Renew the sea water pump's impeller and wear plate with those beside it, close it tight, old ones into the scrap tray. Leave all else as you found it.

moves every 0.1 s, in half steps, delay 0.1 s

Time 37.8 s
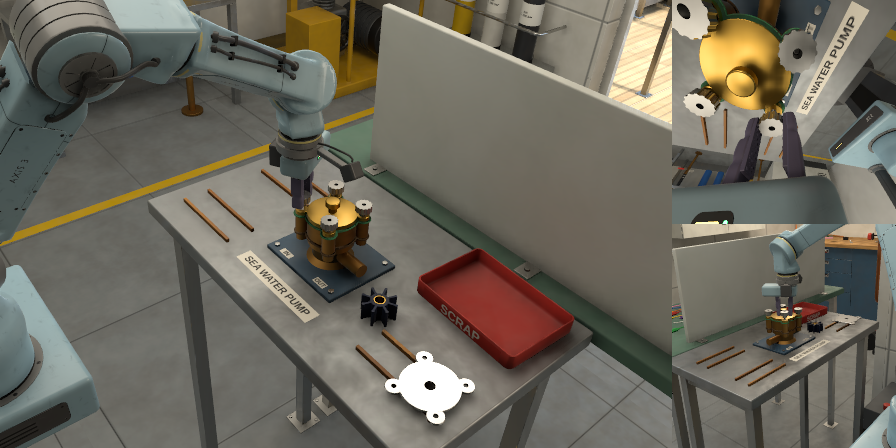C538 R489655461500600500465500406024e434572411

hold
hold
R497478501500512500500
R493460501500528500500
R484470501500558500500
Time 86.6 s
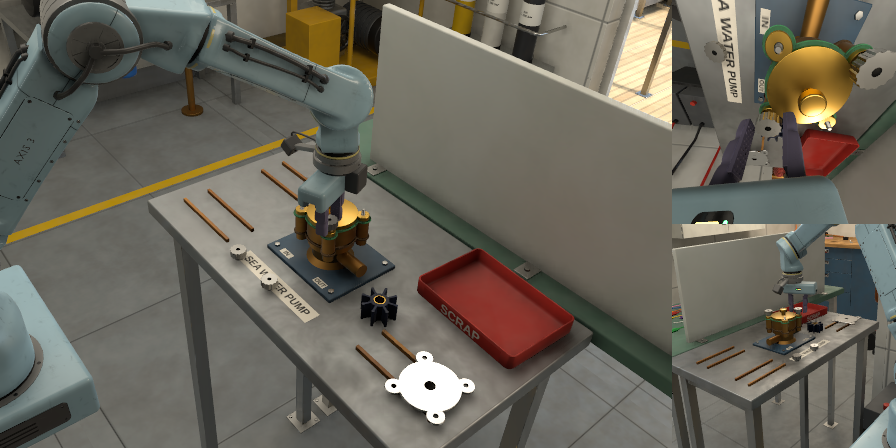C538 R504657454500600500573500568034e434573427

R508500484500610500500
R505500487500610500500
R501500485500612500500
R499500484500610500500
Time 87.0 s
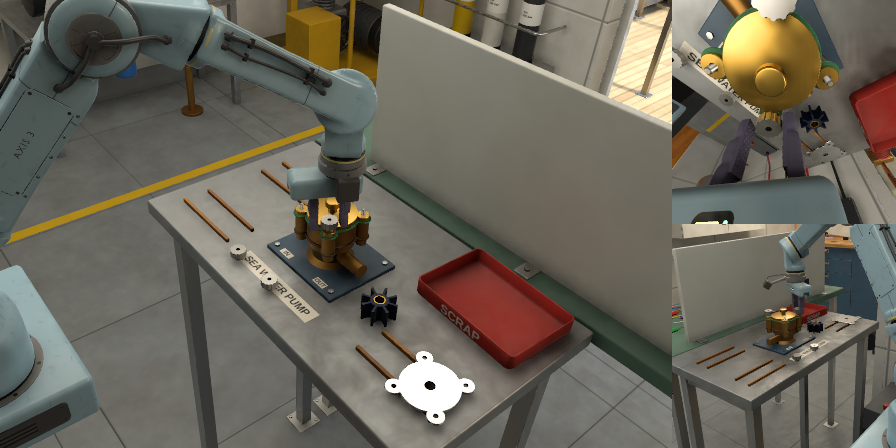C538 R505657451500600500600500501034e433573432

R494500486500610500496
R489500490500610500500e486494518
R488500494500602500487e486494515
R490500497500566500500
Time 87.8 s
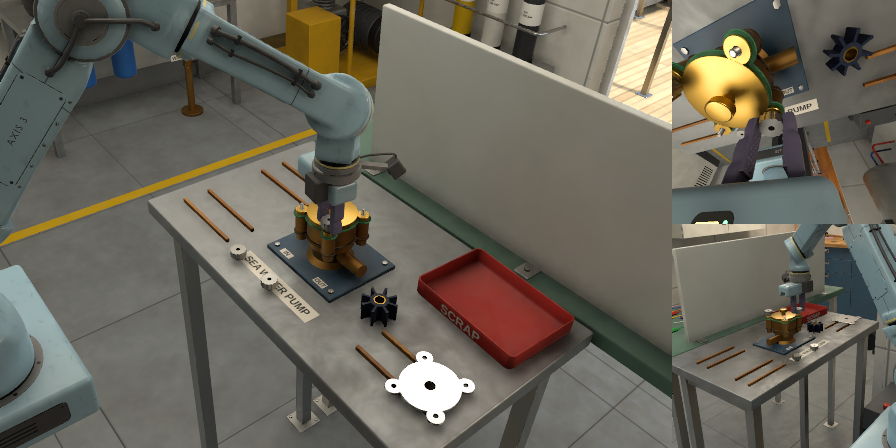C538 R503657448500600500553500415025e429573437

R507500508500410500500
R506500510500394500500
R505498512500388500500
R501498512500390500500
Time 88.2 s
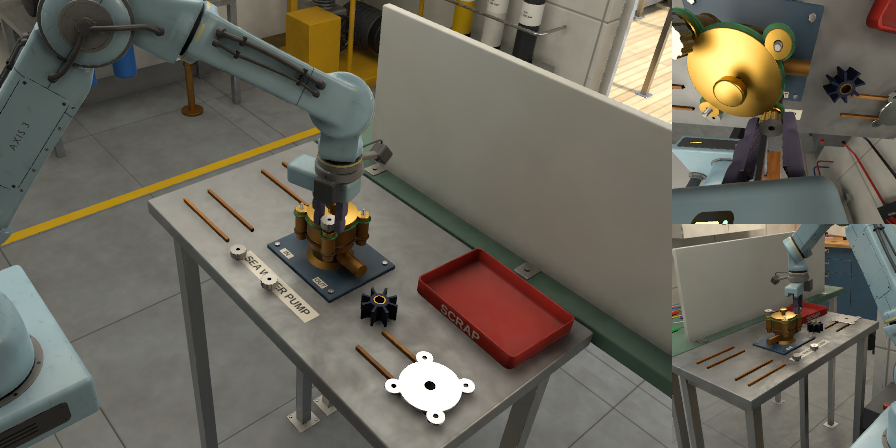C538 R504657449500600500594500466025e432573433

R498498513500390500500
R496498512500388500500
R495500511500390500500e507500472
R491500509500390500500e506500471
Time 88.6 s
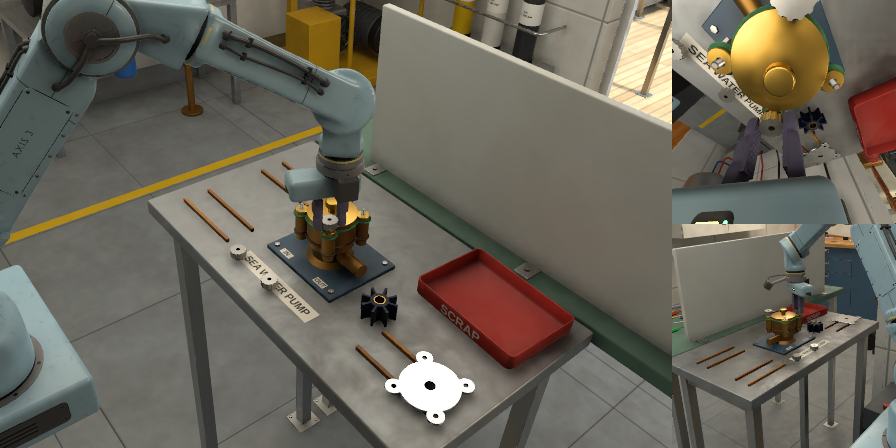C538 R504657452500600500588500548025e433573428

R489500508500388500500e504498475
R488498505500388500500e504498475
R487498503500390500500
R488498501500390500500
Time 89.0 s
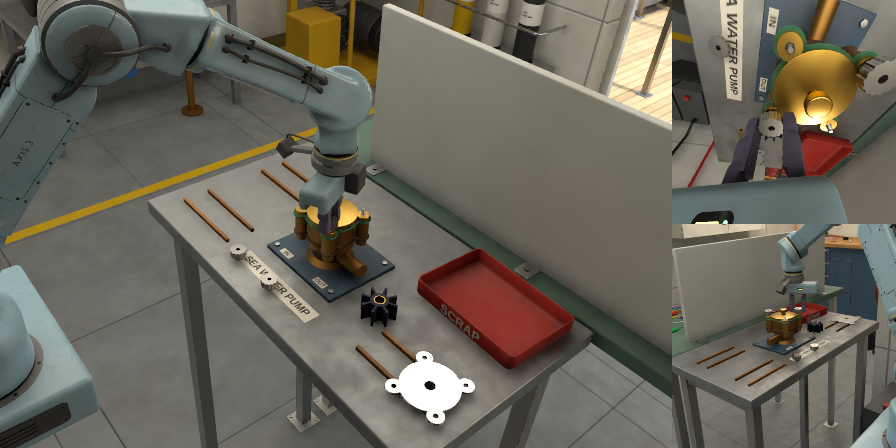C538 R502657454500600500522500598025e434573422

R487498498500388500500
R489498495500390500500
R490498493500392500500
R491498491500394500500
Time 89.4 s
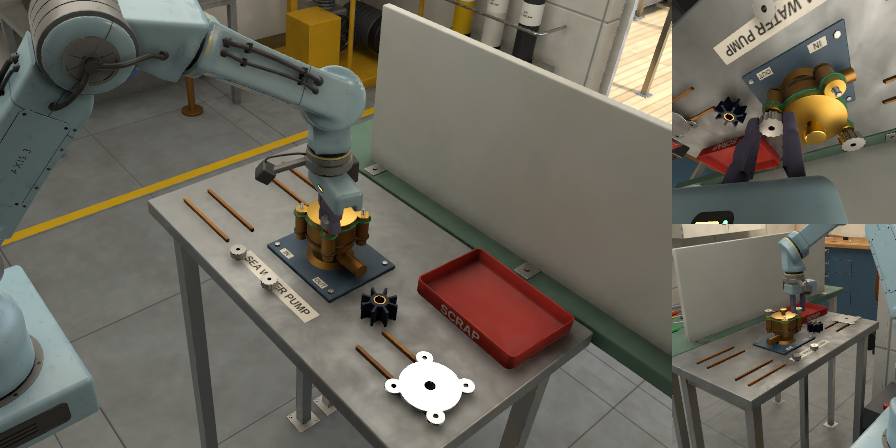C538 R499657453500600500441500581025e434572416

R494498490500396500500e506502467
R496498489500394500500e508504466
R499498488500394500500e506506470
R501498489500394500500e508508471
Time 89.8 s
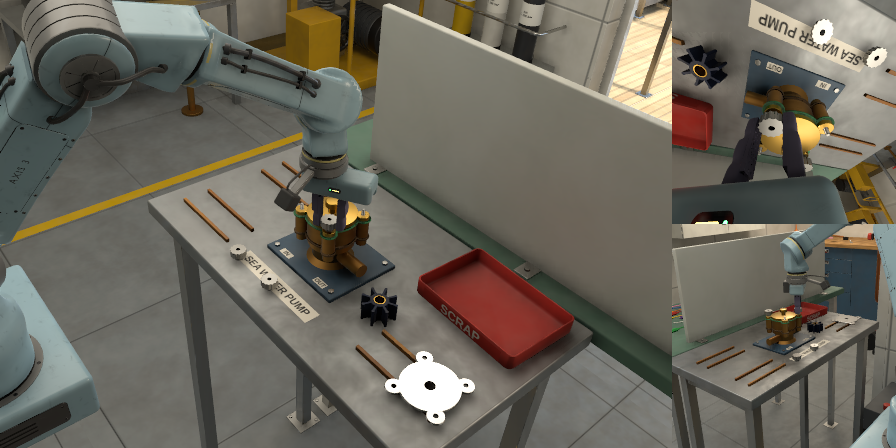C538 R498657451500600500401500513025e436573410

R504498488500394500500e509508469
R505498489500398500500e511510470
R506498492500400500500e512512472
R508498493500400500500e514514473
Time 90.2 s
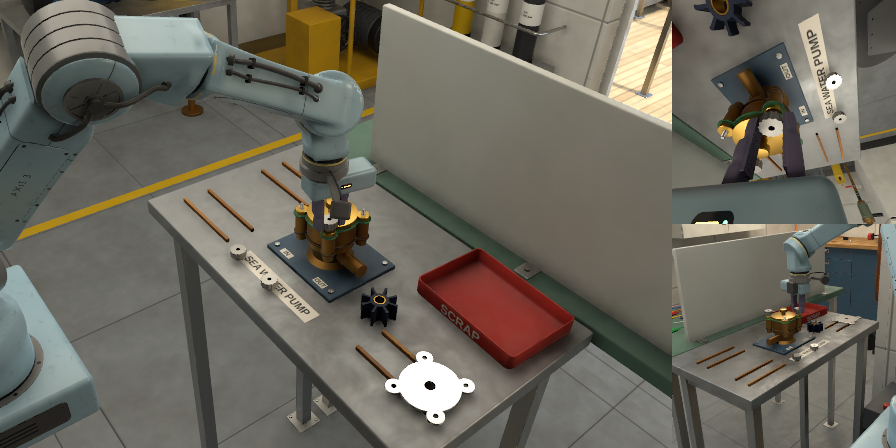C538 R499657449500600499421500438025e438576403

R509498496500408500500
R505498498500446500500
R503498499500482500510
R500498500500498500509
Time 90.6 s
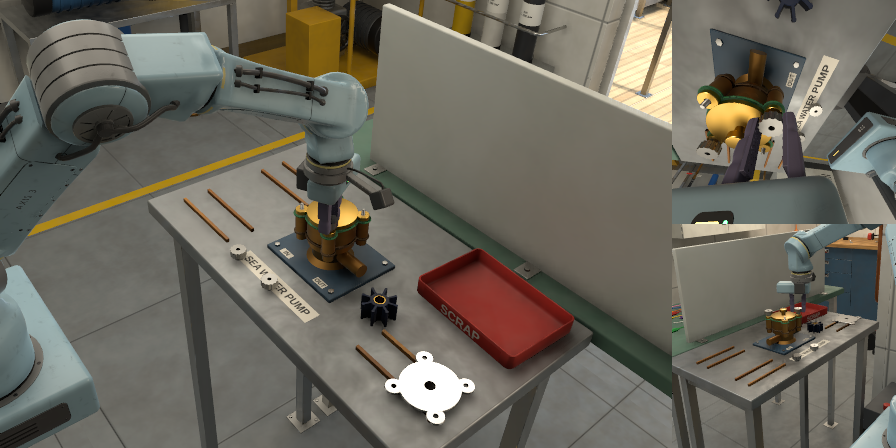C538 R500657448500600499464499407025e440578400

hold
hold
hold
hold
R495502502500542500500
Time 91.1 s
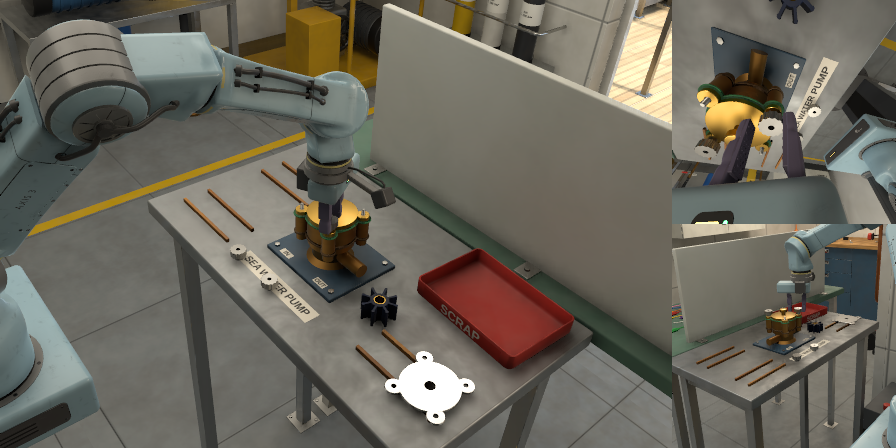C538 R500657448500600499464499407034e440577400

R487502503500586500500
R487500504500600500500
R489500508501602498500
R494500512501602498500
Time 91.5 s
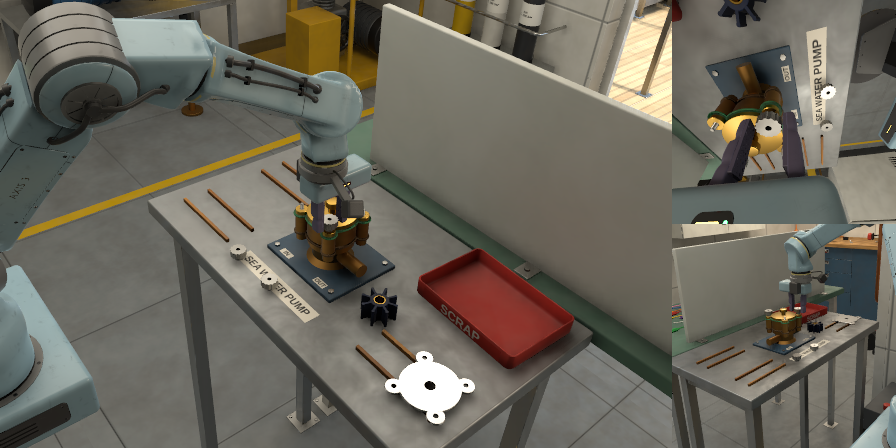C538 R498657449500600500412500453034e436574406

R495500513500602500500e492492525
R500500513500602500500
R503500513500604500500
R503500515500604500500
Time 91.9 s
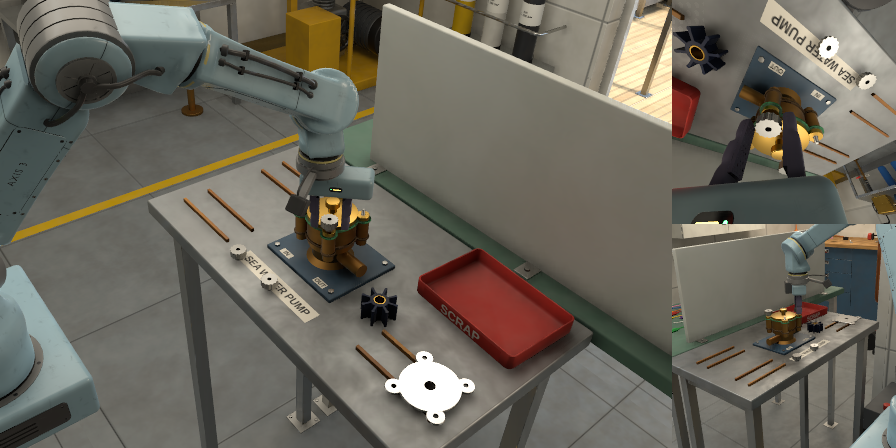C538 R497657452500600500404500529034e435572412

R507500513500606500500
R511500510500604500500
R513500509500606500500
R514500507500610500500e503504524
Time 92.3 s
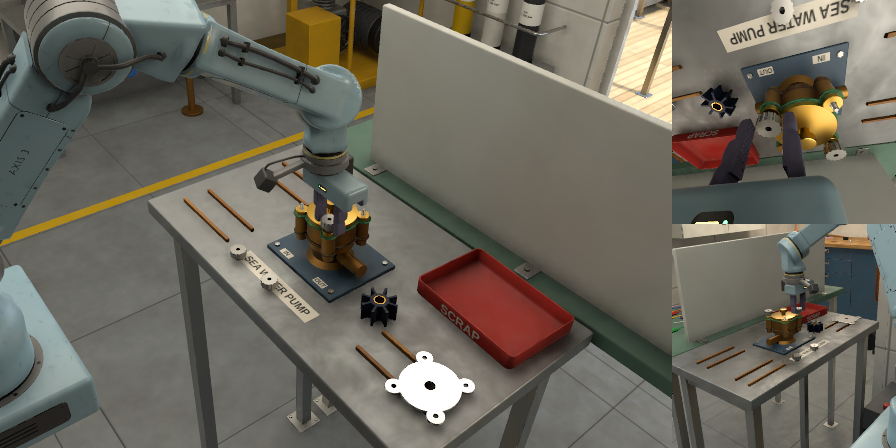C538 R500657454500600500455501589034e434572419

R513500505500612500500e503506521
R516500499500612500500
R514500498500610500500
R514500494500610500500
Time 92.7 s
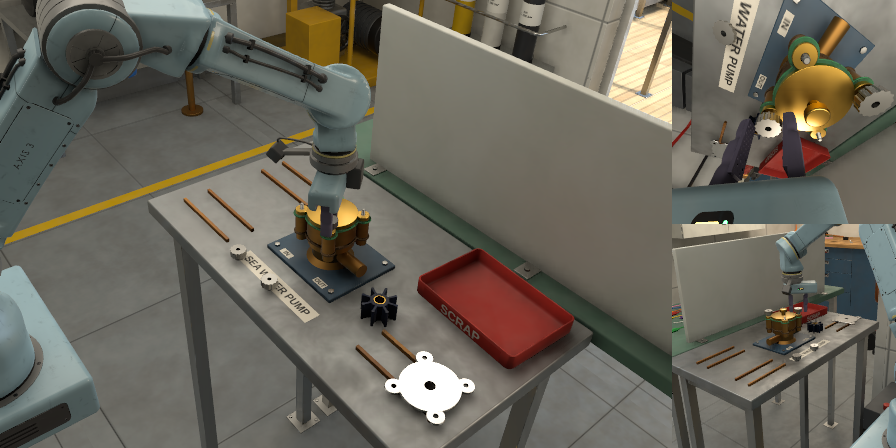C538 R503657454500600499538500592034e434573424

R512500490500610500500
R511500488500610500500
R509500487501610498500
R505500487501610498500
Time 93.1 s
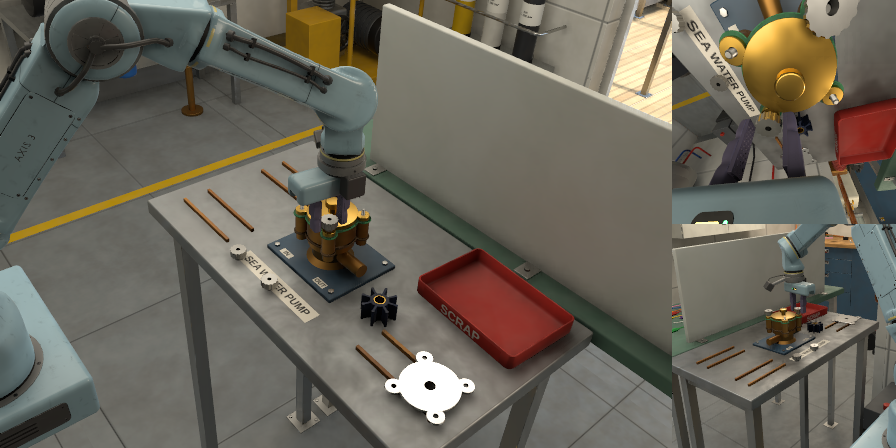C538 R505657452500600499595500532034e433574430

R501500485500610500500e494498512
R497500485502612501500
R495500484500610500496
R489500490500610500500
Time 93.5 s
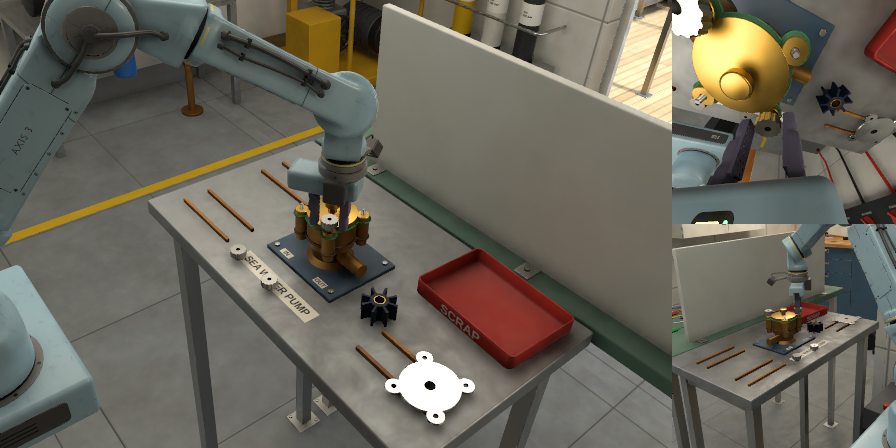C538 R505657448500600500587500450034e431573434

R487500495500602500484
R491500495500564500500
R498500499500522500500
hold
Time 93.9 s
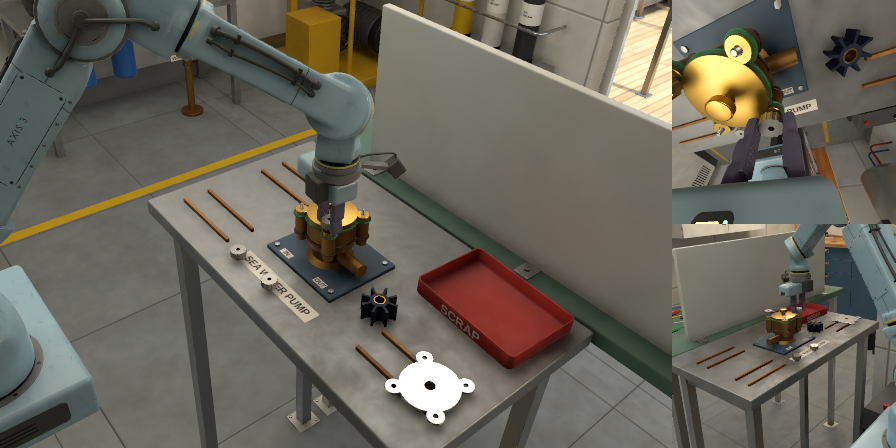C538 R503657448500600500552500415025e429573437

R500500500500492500500
R503498504500452500490
R507498508500410500500
R506498510500392500500
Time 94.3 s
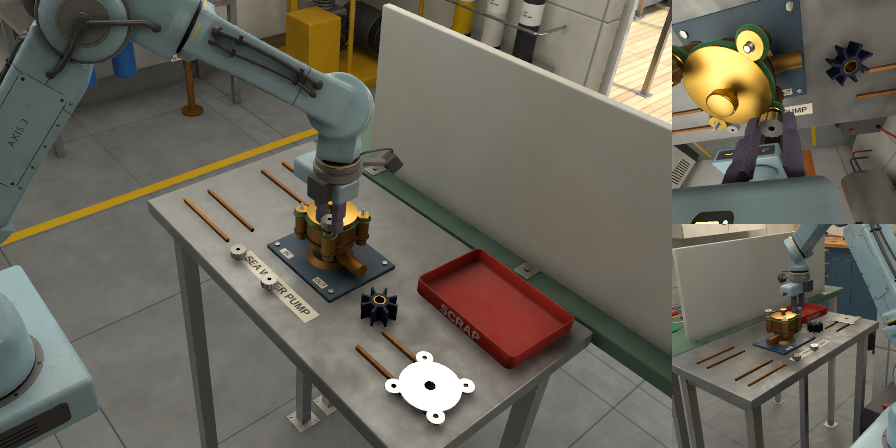C538 R504657449500600500579500438025e430573435

R504498511500388500500
R501498512500388500500e510500471
R498498513500388500500e510500471
R496498512500390500500e508500475
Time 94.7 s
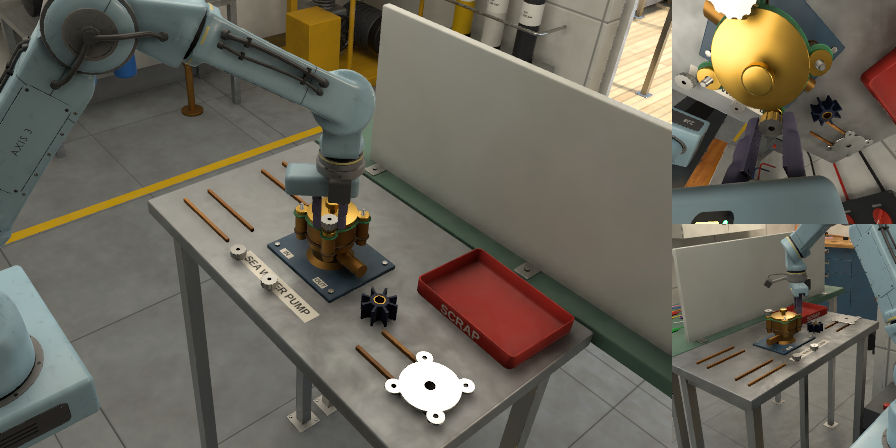C538 R504657451500600500598500518025e433573430

R495498511500388500500
R491498509500390500500
R489498508500388500500
R488498505500388500500
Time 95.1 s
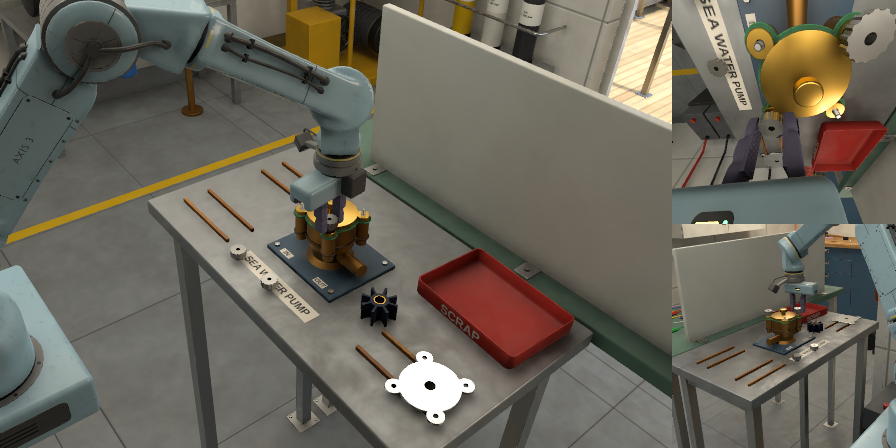C538 R503657453500600500551500586025e434573425

R487498503500390500500
R488498501500390500500
R487498498500390500500
R489498495500390500500e503498468
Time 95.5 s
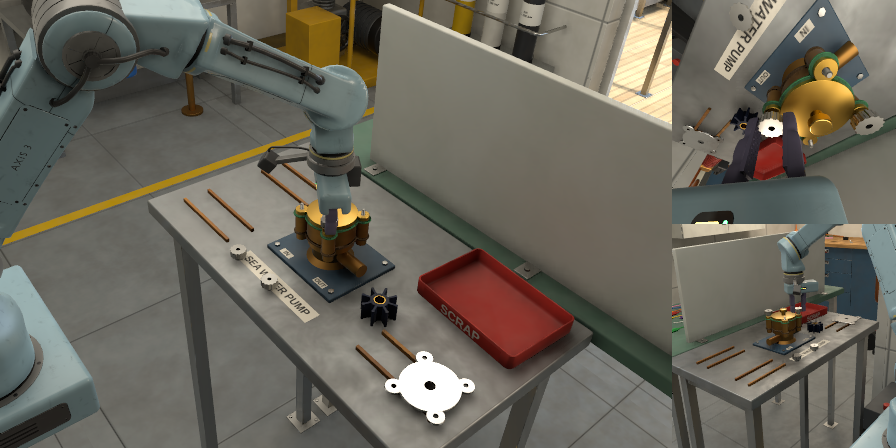C538 R500657454500600500469500595025e434572420

R490498493500392500500e506500467
R493498492498394499500e504500471
R494498490498394499500
R496498489500394500500
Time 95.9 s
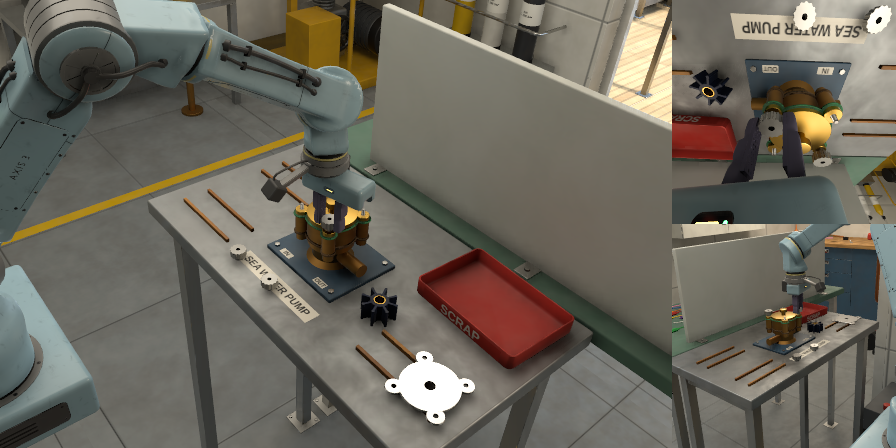C538 R498657452500600500409500541025e435573413

R499498488500396500500
R501498489500394500500
R504498488500396500500
R505498489500396500500
